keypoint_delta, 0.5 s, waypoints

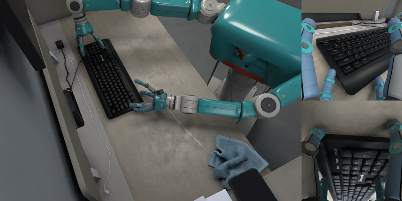R -305 865 845, 13 96 -24, 95 -19 -23, 119, tips 0 -60 127, 72 0 124, 0 72 123, -72 0 123. L -58 836 521, -97 11 21, 3 -81 59, 111, tips 0 73 123, 73 0 123, 0 -52 129, -73 0 123. Camera 1642, 0 85 52, 100 0 0

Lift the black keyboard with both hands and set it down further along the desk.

R503494503494502504507499500t500487497i501500500 L507493495499487507499513490t500500500m500481495
